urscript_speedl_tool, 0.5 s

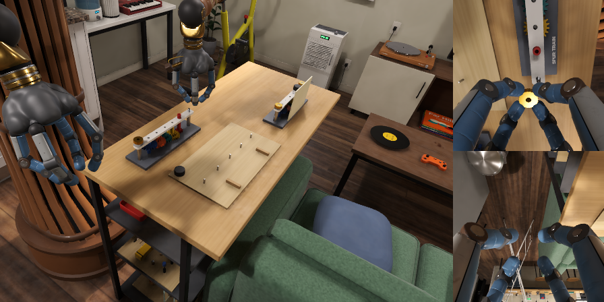R -257 467 462, 39 89 -23, 90 -32 29, 49, tips 0 -35 179, 34 0 179, 0 34 179, -34 0 179. L -48 569 963, 8 100 -5, -99 7 -12, 25, tips 0 22 179, 22 0 179, 0 -22 179, -22 0 179. Camera 703, 7 64 77, 99 -11 0

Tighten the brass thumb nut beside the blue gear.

speedl(in_tool([0.070, 0.033, -0.007, 0.00, 0.01, -0.64]), a=5) # right
rq_move(191) # right
set_thumb([0.000, 0.000, 0.000]) # right
set_index([0.000, 0.000, 0.000]) # right
set_middle([0.000, 0.000, 0.000]) # right
set_ring([0.000, 0.000, 0.000]) # right
speedl(in_tool([-0.007, 0.028, 0.029, -0.12, -0.09, -0.03]), a=5) # left
rq_move(243) # left
set_thumb([0.000, 0.000, 0.000]) # left
set_index([0.000, 0.000, 0.000]) # left
set_middle([0.000, 0.000, 0.000]) # left
set_ring([0.000, 0.000, 0.000]) # left
